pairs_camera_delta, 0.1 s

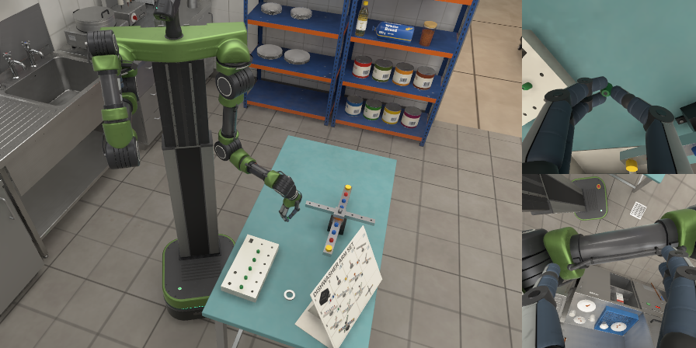R -493 -275 1448, -3 73 68, 16 67 -72, 126, tips 0 -75 146, 12 74 147, -12 74 147. L 130 204 1975, -12 77 63, 86 -24 46, 3, tips 0 10 144, 12 -10 146, -12 -10 146. Base. Camera 2451, 3 -74 -68

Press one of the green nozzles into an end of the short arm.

R: position x=+0 y=+0 z=+0 rotation rx=+0.0 ry=+0.0 rz=+0.0 | L: position x=+58 y=-47 z=+20 rotation rx=+0.4 ry=+0.4 rz=-0.3 grip=-3 thumb thumb_x=+0 thumb_y=-16 thumb_z=-8 index index_x=+0 index_y=+13 index_z=-6 middle middle_x=+0 middle_y=+15 middle_z=-6 | base forward=+0 left=+0 turn_left=+0.0
